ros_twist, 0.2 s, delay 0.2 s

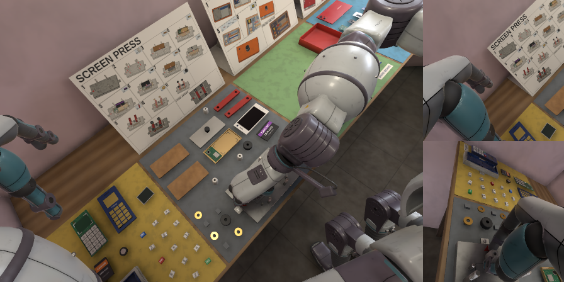R 354 445 37, 1 4 -100, 12 99 4, 3, tips 23 41 153, 25 74 155, 9 55 79. L 490 770 326, 0 0 -100, -100 0 0, 119, tips 21 14 152, 30 -130 154, 6 -130 154. Camera 238 543 648, 47 -12 -88, -43 -90 -10

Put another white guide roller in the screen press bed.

right_twist: {linear: {x: 0.000, y: 0.000, z: 0.000}, angular: {x: 0.00, y: 0.00, z: 0.00}}
right_gripper: {position: 0.005}
right_thumb: {thumb_x: 0.005, thumb_y: -0.005, thumb_z: 0.000}
right_index: {index_x: -0.001, index_y: 0.011, index_z: 0.000}
right_middle: {middle_x: 0.000, middle_y: 0.000, middle_z: 0.000}
left_twist: {linear: {x: 0.000, y: 0.000, z: 0.000}, angular: {x: 0.00, y: 0.00, z: 0.00}}
left_gripper: {position: 0.119}
left_thumb: {thumb_x: 0.000, thumb_y: 0.000, thumb_z: 0.000}
left_index: {index_x: 0.000, index_y: 0.000, index_z: 0.000}
left_middle: {middle_x: 0.000, middle_y: 0.000, middle_z: 0.000}
